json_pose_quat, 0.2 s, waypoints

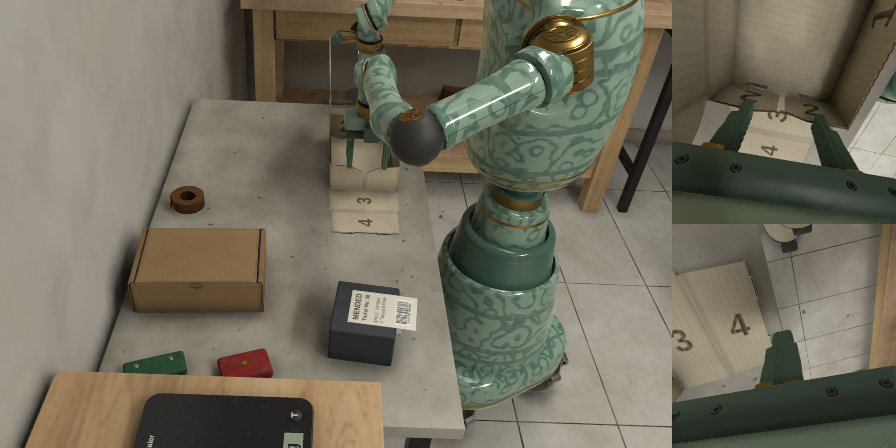R 383 -281 58, 1 -13 -99, 2 -99 13, 0. L 387 113 80, 1 0 -100, -100 -2 -1, 65. Base. Camera 475 1361 911, -2 -78 -63, -100 -1 5
{"right": {"position": [0.383, -0.281, 0.058], "rotation": [0.067, 0.998, 0.012, 0.003], "gripper": 0.000}, "left": {"position": [0.387, 0.113, 0.080], "rotation": [0.004, -0.715, 0.699, -0.003], "gripper": 0.065}, "base": [0.000, 0.000, 0.000]}

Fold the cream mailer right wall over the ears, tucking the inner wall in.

{"right": {"position": [0.384, -0.279, 0.038], "rotation": [0.067, 0.998, 0.012, 0.002]}, "left": {"position": [0.389, 0.114, 0.069], "rotation": [0.001, -0.715, 0.699, 0.001], "gripper": 0.067}}
